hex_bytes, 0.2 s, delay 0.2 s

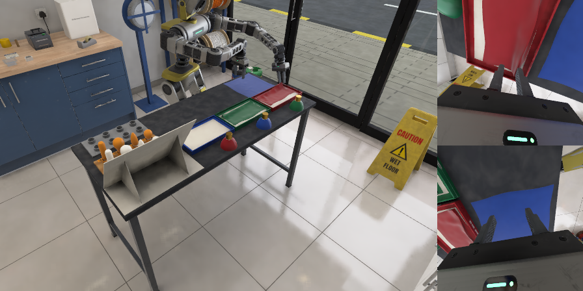R 140 855 1764, 0 100 0, -67 0 74, 63. L 430 899 1763, 20 95 -22, -64 30 71, 26. Base. Camera 967, 0 64 77, 100 0 0

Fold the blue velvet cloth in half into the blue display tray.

8008008008008008006E880080076B800800800C43800800800
